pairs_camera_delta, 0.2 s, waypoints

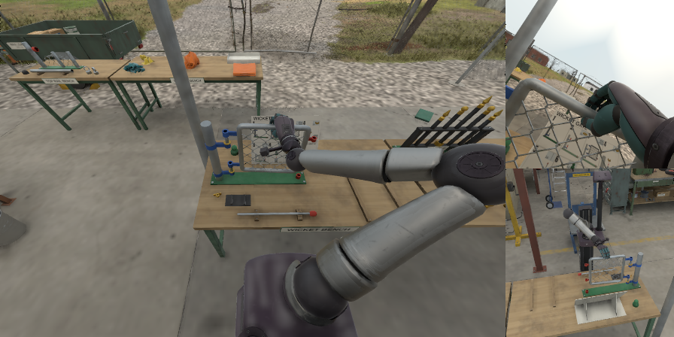R 85 -178 717, -21 -20 96, -3 -98 -21, 18, tips 15 29 124, 20 62 125, 5 61 125, -12 60 122, -27 60 109. Base. Head 0 50. Camera 1612, 0 -64 -77

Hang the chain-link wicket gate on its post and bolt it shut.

position x=+0 y=-6 z=+1 rotation rx=-0.1 ry=-0.5 rz=-0.6 grip=-15 thumb thumb_x=+4 thumb_y=+42 thumb_z=-21 index index_x=+0 index_y=-19 index_z=-7 middle middle_x=+0 middle_y=-4 middle_z=-2 ring ring_x=+0 ring_y=-4 ring_z=-1 little little_x=+0 little_y=-2 little_z=+0 | base forward=+0 left=+0 turn_left=+0.0 | head pan=+0.1 tilt=+0.1
